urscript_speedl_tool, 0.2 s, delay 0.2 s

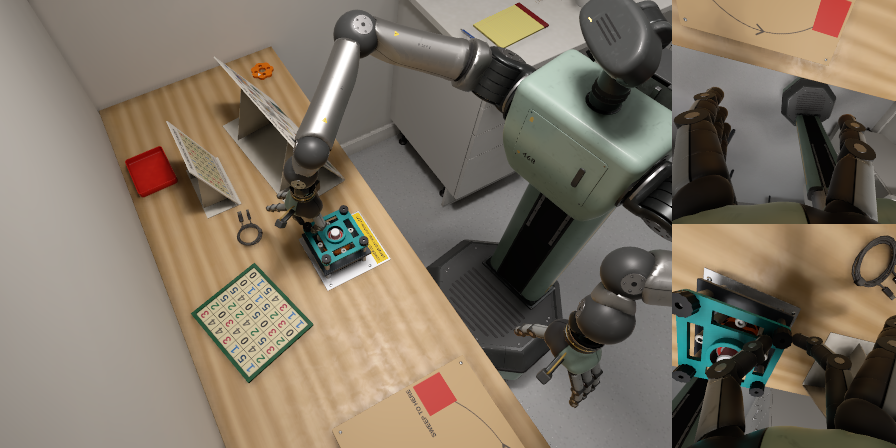R -117 1101 662, -3 100 3, -82 -4 56, 23, tips 0 -23 146, 23 104 128, 0 17 148, -23 104 128. L 369 944 257, 0 100 0, -61 0 80, 126, tips 0 76 145, 23 -74 147, 0 -74 147, -23 -74 147. Base. Camera 1222, -3 86 51, 100 4 0

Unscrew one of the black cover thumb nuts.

speedl(in_tool([-0.005, -0.003, -0.006, 0.00, -0.12, 2.20]), a=5) # right
rq_move(187) # right
set_thumb([0.000, -0.028, -0.002]) # right
set_index([0.000, 0.000, 0.000]) # right
set_middle([0.000, 0.038, 0.002]) # right
set_ring([0.000, 0.000, 0.000]) # right
speedl(in_tool([0.000, 0.000, 0.000, 0.00, 0.00, 0.00]), a=5) # left
rq_move(0) # left
set_thumb([0.000, 0.000, 0.000]) # left
set_index([0.000, 0.000, 0.000]) # left
set_middle([0.000, 0.000, 0.000]) # left
set_ring([0.000, 0.000, 0.000]) # left
set_base([0.000, 0.000, 0.00])
